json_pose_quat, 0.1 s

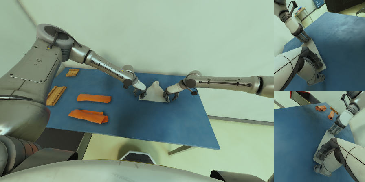R 559 -207 154, 0 -14 -99, 2 99 -14, 24, tips 15 31 134, 25 72 135, 6 70 135, -11 71 132. L 564 38 154, 0 16 -99, 1 99 16, 24, tips 15 -31 134, 25 -71 136, 6 -70 135, -12 -71 131. Base. Head 6 50. Camera 133 7 739, 64 7 -77, 11 -99 0
{"right": {"position": [0.559, -0.207, 0.154], "rotation": [0.000, -0.009, -0.998, 0.068], "gripper": 0.024, "thumb": [0.015, 0.031, 0.134], "index": [0.025, 0.072, 0.135], "middle": [0.006, 0.070, 0.135], "ring": [-0.011, 0.071, 0.132]}, "left": {"position": [0.564, 0.038, 0.154], "rotation": [0.000, 0.005, 0.997, 0.082], "gripper": 0.024, "thumb": [0.015, -0.031, 0.134], "index": [0.025, -0.071, 0.136], "middle": [0.006, -0.070, 0.135], "ring": [-0.012, -0.071, 0.131]}, "base": [0.000, 0.000, 0.000], "head": [0.106, 0.874]}

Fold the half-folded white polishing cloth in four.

{"right": {"position": [0.561, -0.207, 0.169], "rotation": [0.002, -0.017, -0.998, 0.068], "thumb": [0.015, 0.030, 0.134], "index": [0.025, 0.071, 0.135], "middle": [0.007, 0.071, 0.135]}, "left": {"position": [0.565, 0.038, 0.168], "rotation": [-0.001, -0.004, 0.997, 0.082], "gripper": 0.025, "thumb": [0.016, -0.031, 0.135], "index": [0.025, -0.072, 0.136], "ring": [-0.012, -0.072, 0.131]}, "head": [0.107, 0.874]}
